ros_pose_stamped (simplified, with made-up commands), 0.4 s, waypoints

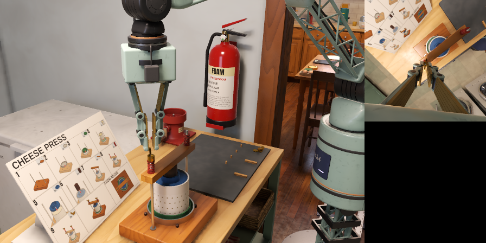R 895 448 1192, 0 0 -100, -100 -9 0, 12. Base. Camera 938 1283 1582, -14 -92 -38, -99 15 1
pose: {position: {x: 0.8951, y: 0.4478, z: 1.1923}, orientation: {x: -0.737, y: 0.676, z: 0.000, w: 0.001}}
gripper: {position: 0.0120}
base: {forward: 0.0000, left: 0.0000, turn_left: 0.000}

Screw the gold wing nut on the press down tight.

pose: {position: {x: 0.8949, y: 0.4477, z: 1.1786}, orientation: {x: -0.729, y: 0.685, z: 0.000, w: 0.001}}
gripper: {position: 0.0128}
base: {forward: 0.0000, left: 0.0001, turn_left: 0.000}
